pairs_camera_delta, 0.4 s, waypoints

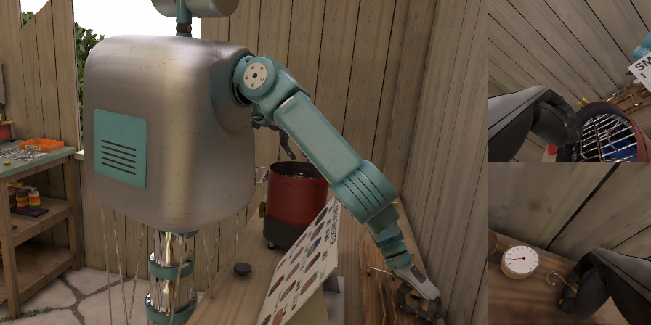R 415 377 944, -6 96 27, 72 23 -66, 6, tips 17 32 106, 18 62 108, 6 44 74. L 169 -26 1207, 29 91 30, -95 30 2, 21, tips 15 -29 125, 21 -64 125, 4 -65 125. Base. Camera 1401, 6 -96 -27

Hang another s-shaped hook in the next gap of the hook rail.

R: position x=+0 y=+3 z=+1 thumb thumb_x=+0 thumb_y=+0 thumb_z=+0 index index_x=+0 index_y=+0 index_z=+0 middle middle_x=+0 middle_y=+0 middle_z=-1 | L: grip=-1 thumb thumb_x=+0 thumb_y=+0 thumb_z=-1 index index_x=+0 index_y=+0 index_z=+0 middle middle_x=+0 middle_y=+0 middle_z=+0 | base forward=+0 left=+0 turn_left=+0.0
